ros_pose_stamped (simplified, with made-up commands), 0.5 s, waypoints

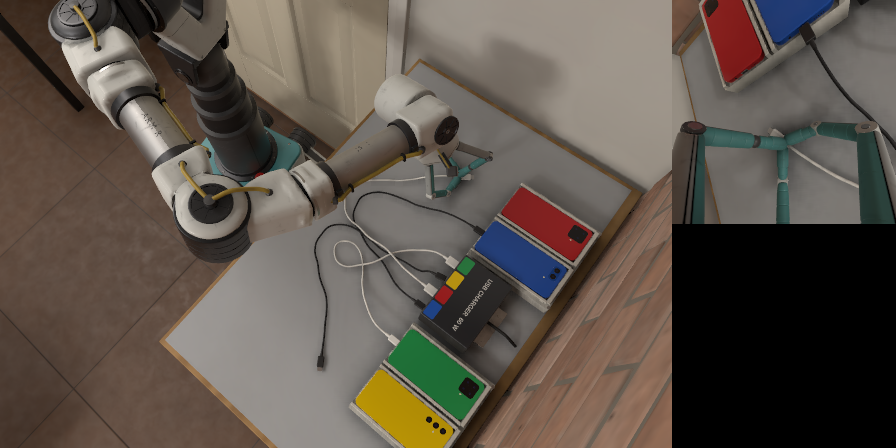R 650 24 -9, 43 19 -88, -80 -36 -47, 0, tips 0 -2 164, 8 2 167, -8 3 166. Camera 718 -478 955, -24 28 -93, 85 52 -6
pose: {position: {x: 0.6499, y: 0.0238, z: -0.0088}, orientation: {x: -0.815, y: 0.526, z: -0.133, w: 0.203}}
gripper: {position: 0.0000}
thumb: {thumb_x: 0.0000, thumb_y: -0.0024, thumb_z: 0.1642}
index: {index_x: 0.0080, index_y: 0.0023, index_z: 0.1667}
middle: {middle_x: -0.0078, middle_y: 0.0025, middle_z: 0.1662}

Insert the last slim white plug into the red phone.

pose: {position: {x: 0.6547, y: 0.0238, z: 0.0123}, orientation: {x: -0.815, y: 0.526, z: -0.134, w: 0.204}}
thumb: {thumb_x: 0.0000, thumb_y: 0.0023, thumb_z: 0.1612}
index: {index_x: -0.0037, index_y: -0.0018, index_z: 0.1604}
middle: {middle_x: 0.0034, middle_y: -0.0016, middle_z: 0.1601}
